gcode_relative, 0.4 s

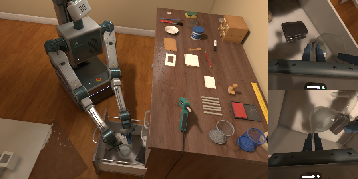R 851 -206 242, 24 17 -96, 19 96 22, 7. L 859 -94 245, 65 -20 -73, 7 -95 31, 14. Camera 1277 -506 1583, -46 44 -77, 62 78 7

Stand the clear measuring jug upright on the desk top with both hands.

T1 G91 G1 X0.0 Y-0.4 Z35.2 A0.0 B0.0 C0.0 S0.3
T2 G91 G1 X0.0 Y-0.3 Z34.9 A0.0 B0.0 C0.0 S0.5
